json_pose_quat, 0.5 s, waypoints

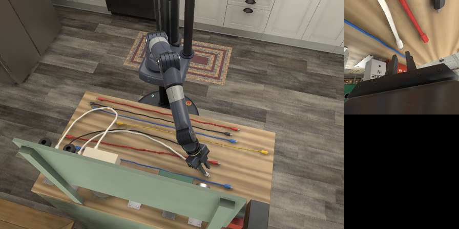R 670 415 60, 21 51 -84, -93 38 0, 24. Base. Camera 1176 400 1288, -52 -15 -84, -26 97 -1
{"arm": {"position": [0.670, 0.415, 0.060], "rotation": [0.236, -0.534, 0.796, 0.159], "gripper": 0.024}, "base": [0.000, 0.000, 0.000]}

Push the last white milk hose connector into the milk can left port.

{"arm": {"position": [0.668, 0.415, 0.015], "rotation": [0.234, -0.528, 0.802, 0.153]}}
